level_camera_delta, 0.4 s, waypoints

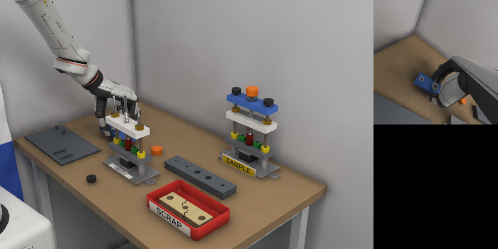R -223 618 1293, 0 100 0, 74 0 67, 37, tips 22 38 176, 34 96 178, 8 96 177, -14 57 87, -30 56 78. Base. Camera 651, 0 42 91, 100 1 0

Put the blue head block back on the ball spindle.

R500487500500500500485t503535488i497481494m500482494r500502494l500501496 B500500500
